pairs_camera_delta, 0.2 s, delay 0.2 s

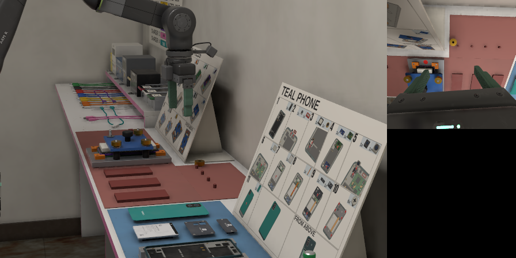R -35 -56 1690, 1 97 24, 37 22 -90, 100. Base. Camera 498, 1 -97 -23

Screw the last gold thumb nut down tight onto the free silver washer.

position x=+44 y=+32 z=+10 rotation rx=+5.0 ry=-28.2 rz=-12.9 grip=-62
